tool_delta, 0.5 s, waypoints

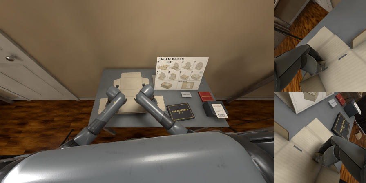R 91 713 305, -36 92 -14, 93 36 1, 0, tips 19 38 123, 24 54 125, 6 51 124, -13 46 120. L -178 713 289, 37 92 -10, 93 -36 10, 0, tips 19 -39 123, 24 -55 125, 6 -52 123, -13 -46 119. Base. Head -6 58. Camera 1524, 0 85 53, 100 0 0

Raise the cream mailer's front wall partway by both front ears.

R495480495516502499501t499497500i500502499m500503499r500503500 L496520494484501501501t499503500i500498499m500497499r500497500
